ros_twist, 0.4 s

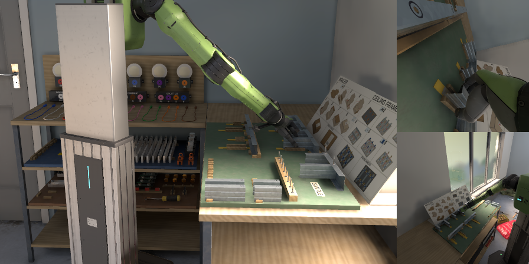R 353 -632 48, 19 -61 -77, 97 24 5, 29, tips 15 24 124, 25 67 125, 6 69 125, -10 42 61. Base. Camera -1321 -1072 579, 85 45 -28, 47 -88 0

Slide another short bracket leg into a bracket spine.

twist: {linear: {x: 0.007, y: 0.003, z: 0.005}, angular: {x: 0.00, y: 0.00, z: 0.00}}
gripper: {position: 0.033}
thumb: {thumb_x: 0.000, thumb_y: 0.000, thumb_z: 0.000}
index: {index_x: -0.001, index_y: 0.004, index_z: 0.000}
middle: {middle_x: 0.003, middle_y: 0.001, middle_z: 0.001}
ring: {ring_x: 0.000, ring_y: -0.002, ring_z: 0.007}
cmd_vel: {linear: {x: 0.000, y: 0.000}, angular: {z: 0.000}}
